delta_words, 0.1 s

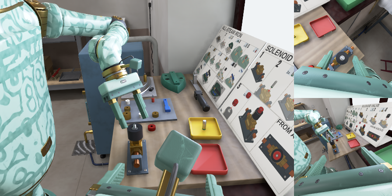R 10 229 218, 16 36 92, 98 4 -19, 110. L -52 332 538, 34 85 -40, -75 -1 -66, 63. Camera 465, -2 45 90, 100 5 0

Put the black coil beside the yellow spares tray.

R right 0 L down 5 tipaway 0
